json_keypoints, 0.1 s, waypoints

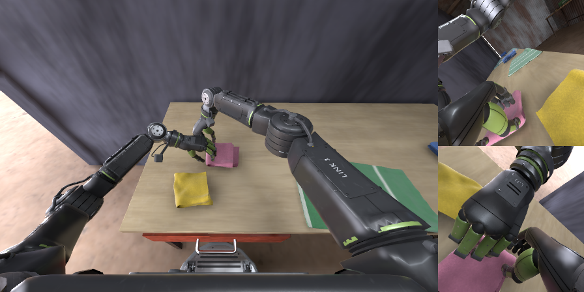R 566 51 858, 0 -36 -93, 0 93 -36, 32, tips 15 23 124, 21 70 125, 4 70 125, -13 70 122, -27 72 109. L 467 51 857, 0 -40 -92, 0 92 -40, 30, tips 15 -24 124, 21 -69 125, 4 -69 125, -13 -69 121, -27 -72 109. Base. Head 0 49. Camera 102 2 1358, 66 0 -75, 0 -100 0
{"right": {"points": [565.2, 93.6, 970.0, 565.6, 26.4, 867.3, 565.6, 74.7, 848.7], "thumb": [15.0, 23.4, 124.3], "index": [21.0, 70.2, 125.2], "middle": [3.9, 70.2, 125.1], "ring": [-12.6, 70.3, 122.0], "little": [-27.2, 72.1, 109.4]}, "left": {"points": [466.9, 98.6, 967.3, 467.0, 73.8, 847.3, 467.0, 28.2, 867.0], "thumb": [15.0, -24.4, 124.3], "index": [20.8, -68.8, 125.4], "middle": [4.2, -69.4, 124.9], "ring": [-12.7, -69.4, 121.4], "little": [-27.4, -71.6, 109.3]}, "base": [0.0, 0.0, 0.000], "head": [0.000, 0.850]}

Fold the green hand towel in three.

{"right": {"points": [565.4, 94.7, 979.2, 564.8, 33.7, 872.7, 565.3, 83.3, 857.0], "thumb": [15.2, 23.1, 124.3], "index": [21.1, 70.1, 125.1], "middle": [3.9, 70.1, 125.1], "ring": [-12.6, 70.4, 122.0], "little": [-28.0, 71.7, 109.2]}, "left": {"points": [468.6, 108.4, 976.5, 468.4, 88.4, 855.6, 468.2, 42.0, 873.5], "thumb": [14.9, -24.7, 124.1], "index": [20.6, -69.3, 125.5], "middle": [4.0, -70.0, 125.1], "ring": [-12.0, -69.0, 121.4], "little": [-27.1, -71.5, 108.9]}, "base": [0.9, 0.0, 0.000], "head": [0.000, 0.845]}
